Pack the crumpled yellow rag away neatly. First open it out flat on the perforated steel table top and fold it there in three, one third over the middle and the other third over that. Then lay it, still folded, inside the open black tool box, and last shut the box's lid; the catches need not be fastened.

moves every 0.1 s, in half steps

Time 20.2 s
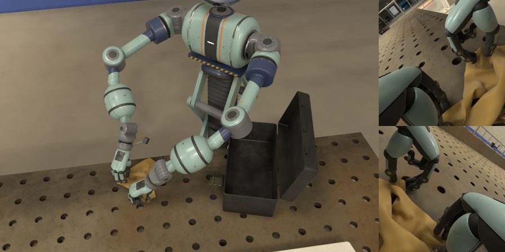C546 R419801471500600498459498409014t514529624i524558625m506558625r490540566e411712566 L437799445499600500600501508019t515476624i524439626m506446625r490460566e534718471

Rt501504500i500495500m500495500 Li500507499m500505500
Rt501505500i500495500m500495500 Li499507499m500505500
Rt501506500i500495500m500495500 Li499508499m500504500
Ri500495500m500495500 Lm500503500
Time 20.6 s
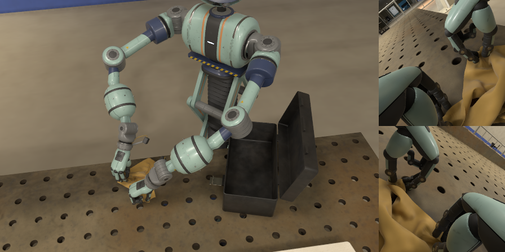C546 R419801471500600498459498409004t514533624i524552626m506552625r490540566e411712566 L437799445499600500600501508014t515476624i524443626m507452625r490460566e534718471

Rt501505500i500495499m500495500 Li499508499
Rt500505500i500496499m500495500 Li500509498
Rt500505500 Lt500496500i500508498
Rt501506498i499497499m500497498 Lt501484497i498509497m499505497r500500499
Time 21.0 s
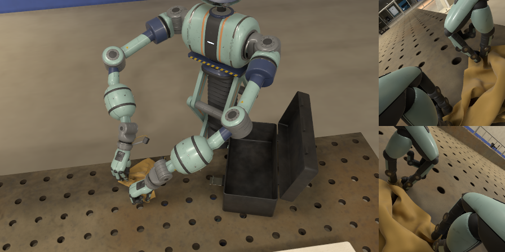C546 R419801471500600498459498409000t515536625i525549625m506548626r490540566e411712566 L438799445499600500600500508007t515474624i525450626m506454625r490460566e534718471

Rt502519493i496491496m499491495r500500498 Lt502474492i496510495m498510494r500500497
Rt504530486i495486493m498485491r500500497 Lt504467488i495513494m498513492
R499510503t504533485i494484493m498484491 L505522509m498511493r500500497
R499486503r500500497 L507496506r500500497
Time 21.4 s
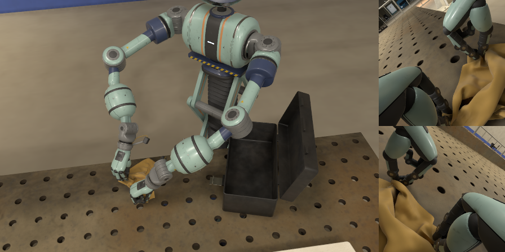C546 R419801471499600498459498409000t514537624i522548625m506548625r490540564e411712566 L439799445501600500600499508000t515467623i523455624m506459623r490459563e534718471

R499456503r500500497 L505468507i496512494e487486501
R501432502 L502440506t504473488m499507495r500500497
R505430507r500500497 L504424505i495514493r500500497
R505454509 L508450510t503473488
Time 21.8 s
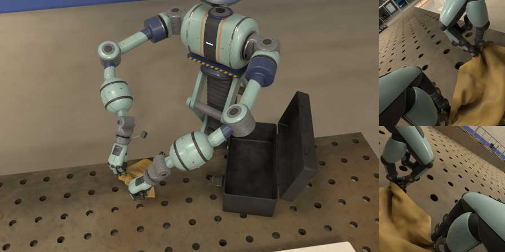C546 R419790471500600498459498409000t515538624i524546624m506547625r490540560e408704568 L439790445502600500600498507000t515462622i524452625m505462621r490459560e537709467

R505484507r500501497 L505478507r500499497
L501496504
Rr500501498
Rr500501498 Lr500499499
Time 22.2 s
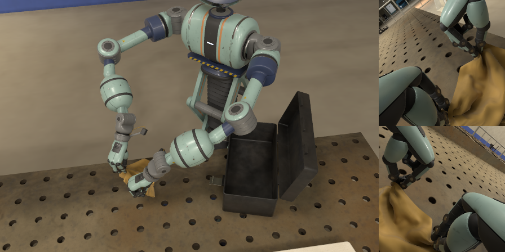C546 R419788471500600498459498409000t515538624i524546624m506547625r490541557e408703568 L439788445502600500600498507000t515461622i525452625m505462620r490458557e537708467

hold
Rr500501499 Lr500499499
Rr500501500
Rr500501500
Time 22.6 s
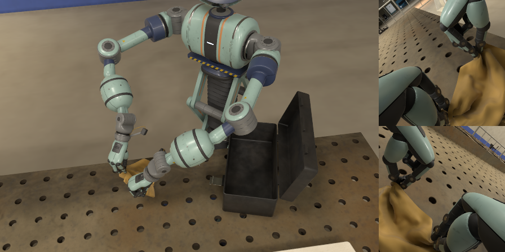C546 R419788471500600498459498409000t515538624i524546624m506547625r490542556e408703568 L439788445502600500600498507000t515461622i525452625m505462620r490457556e537708467

hold
R504490505 L507486508500496500500
R507458508496500500500 L520456514501488504500
R510430509493498498500 L532426518503482507500
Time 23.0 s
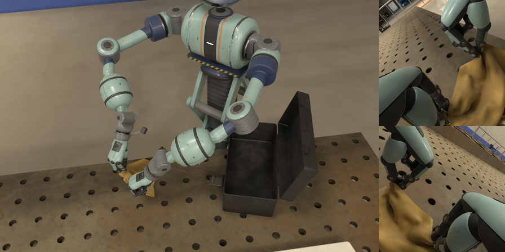C546 R419784471500600497459497409000t515538624i524546624m506547625r490543556e407701570 L440785446501600502599499511000t515461622i525452625m505462620r490457556e540704465

R513418512492498497500 L539414519504480509500e536440482
R515418511492498497500 L540416521504480509500
R514420514494498496500 L539420524504480509500
R515424518494498496500 L540424525505478509500
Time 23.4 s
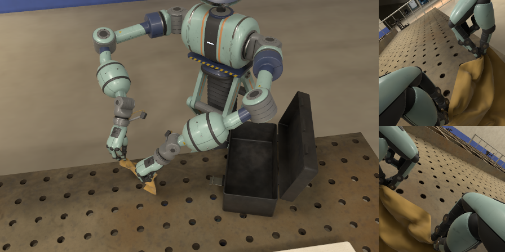C546 R422767473503600492460493409000t515538624i524546624m506547625r490543556e403692575 L448767449493600504597506526000t515461622i525452625m505462620r490457556e552687462

R523426521494500496500 L542426527505478507500e540460498
R530430527494500496500 L546430530505478507500e542468499
R534432534494498496500 L549434533505480507500e545476500
R540434538494498496500 L552436536505480507500
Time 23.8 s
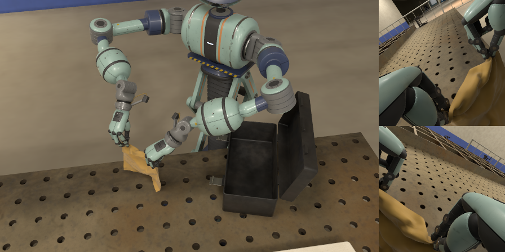C546 R427751478506599486460490409000t515538624i524546624m506547625r490543556e400685582 L457752454486599505591511541000t515461622i526452625m505462620r490457556e566678461

R544440541494500496500e496472519 L555440537505480507500
R544440543493500494500e496476519 L556440539507478506500
R548440546493498494500e497478520 L556440539506478504500
R541448540e499484513 L548448535504482505500
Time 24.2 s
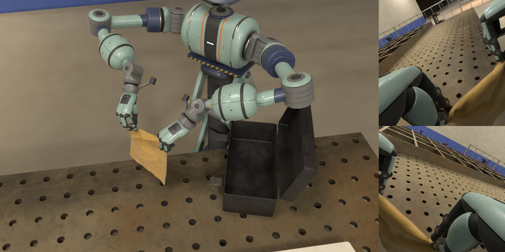C546 R436738486509598481460486409000t515538624i524546624m506547625r490543556e399678589 L468738462480598506582514556000t515461622i526452625m505462620r490457556e581674463

R524470523497500499500e501494502 L528472522
R509490507 L509490507
hold
hold
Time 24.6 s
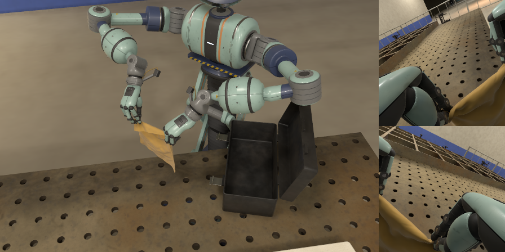C546 R439734489510597480460485409000t515538624i524546624m506547625r490543556e399677591 L472735464478597506580514559000t515461622i526452625m505462620r490457556e584673463

hold
hold
hold
hold
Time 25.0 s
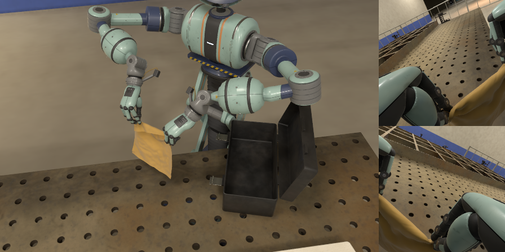C546 R439734489510597480460486409000t515538624i524546624m506547625r490543556e399677591 L472735464478597506580514559000t515461622i526452625m505462620r490457556e584673464

hold
hold
hold
hold
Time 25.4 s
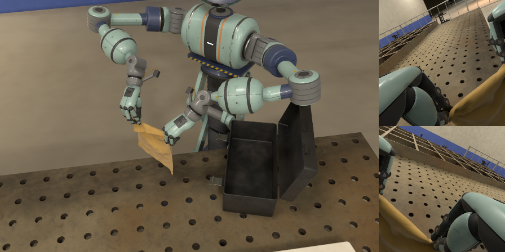C546 R439735489510598480460486409000t515538624i524546624m506547625r490543556e399677591 L472735464478597506580514559000t515461622i526452625m505462620r490457556e584673463

hold
hold
hold
hold
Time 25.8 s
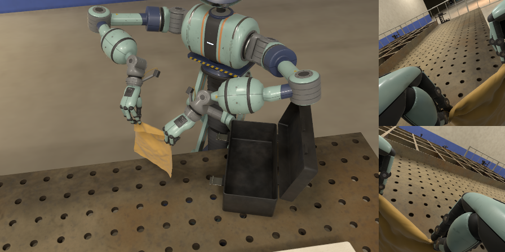C546 R439735489510597480460486409000t515538624i524546624m506547625r490543556e399677591 L472735464478597506580514559000t515461622i526452625m505462620r490457556e584673463

hold
hold
hold
hold
